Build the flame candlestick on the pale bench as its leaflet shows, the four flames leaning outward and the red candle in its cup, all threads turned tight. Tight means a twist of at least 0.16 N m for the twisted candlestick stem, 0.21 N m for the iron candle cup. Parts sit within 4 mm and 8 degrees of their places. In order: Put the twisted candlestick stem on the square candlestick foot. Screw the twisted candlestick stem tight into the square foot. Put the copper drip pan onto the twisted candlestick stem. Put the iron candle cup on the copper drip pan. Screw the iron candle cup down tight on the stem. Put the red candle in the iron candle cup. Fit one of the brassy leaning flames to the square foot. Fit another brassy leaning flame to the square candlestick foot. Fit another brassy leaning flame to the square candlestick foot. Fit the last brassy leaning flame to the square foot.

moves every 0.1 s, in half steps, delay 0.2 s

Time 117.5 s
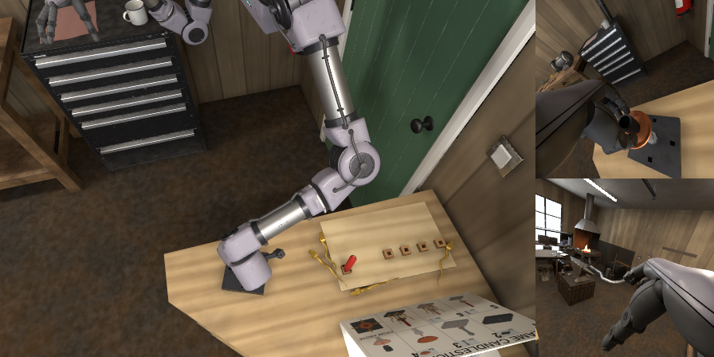C559 R372642445502583444431460440096t515488623i526605624m505606625r484606622l460602603e436675504 L480736329501600500569499428037t515480624i523427625m505428625r489460562l473461555e553649353

L502500499498410501500
L499500503499416503500
L499500503497422504500
L499500503497422504500
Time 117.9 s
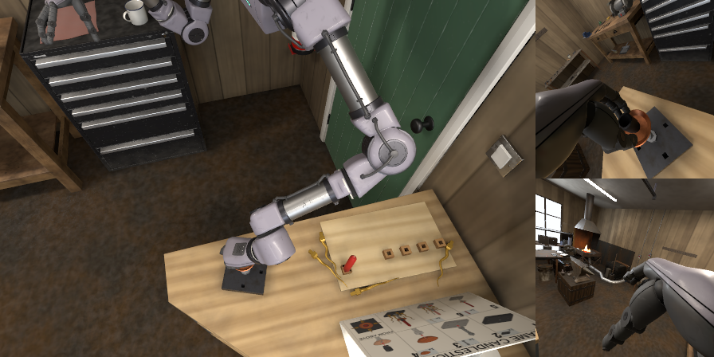C559 R372642445502583444431460440096t515488623i526605624m505606625r484606622l460602603e436675504 L481736329502600501599498489038t515480625i523427625m505427625r489460566l473462559e565645359

L499500503498418501500
L498500501498416501500
L498500501496408500500
L500502500497398499500
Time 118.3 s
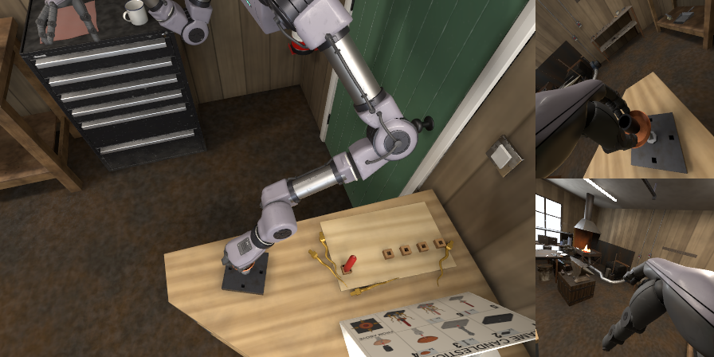C559 R372642445502583444431460440096t515488623i526605624m505606625r484606622l460602603e436675503 L481735329501600502589499546038t515480625i523427625m505427625r489460566l473462559e568655376

L498502501497396499500
L499500498497396499500
L498500501497394499500
L500500500497394499500
